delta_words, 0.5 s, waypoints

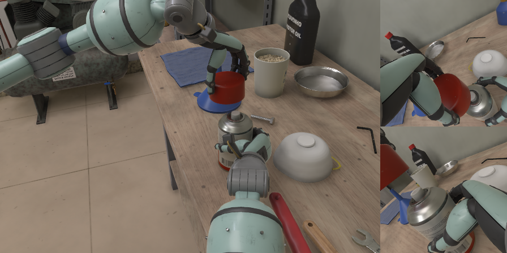R 82 515 622, -43 43 79, 88 0 48, 82, tips 15 -2 124, 21 95 125, 4 95 125, -13 92 122. L 61 370 656, -1 100 0, -80 0 -59, 80, tips 17 0 124, 21 -94 125, 4 -94 125, -12 -89 122. Camera 593, -4 60 80, 100 6 0

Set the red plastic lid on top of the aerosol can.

R up 1 near 1 close 14t500504501i500499501m500499500r500499500 L right 20 down 32 near 30 tipaway 0 close 15t499497501i500501501m500501500r500500500
